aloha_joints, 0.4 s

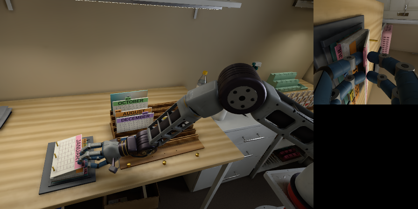R joints 23 61 87 149 42 -168, 1102 -249 865, 95 -2 -32, 32 7 95, 4, tips 19 -10 145, 18 10 146, -18 8 145, -18 -8 144. Torso joints 387. Base. Camera 950 209 1458, -19 -79 -58, -98 16 10
[0.402, 1.056, 1.522, 2.596, 0.739, -2.925, 0.03, 0.019, -0.010, 0.145, 0.018, 0.010, 0.146, -0.018, 0.008, 0.145, -0.018, -0.008, 0.144, 0.387, 0.000, 0.000, 0.000]

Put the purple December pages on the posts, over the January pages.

[0.408, 1.040, 1.560, 2.600, 0.760, -2.937, 0.06, 0.019, -0.011, 0.145, 0.018, 0.012, 0.146, -0.018, 0.009, 0.145, -0.018, -0.009, 0.144, 0.387, 0.000, 0.000, 0.000]
